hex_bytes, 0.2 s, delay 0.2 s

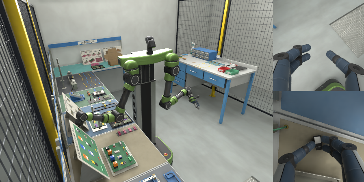R -520 985 1112, 1 100 1, 65 -1 76, 13, tips 0 -16 146, 12 14 147, -12 15 146. L 663 1058 1715, 60 79 -8, -21 6 -97, 35, tips 0 26 146, 12 -25 147, -12 -25 146. Base. Camera 1866, -2 43 90, 100 5 0

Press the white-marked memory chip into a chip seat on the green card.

8007FD7CB800800800FFF800800800800800800800800800800800800800800800B92800800800800800800800800800800800800
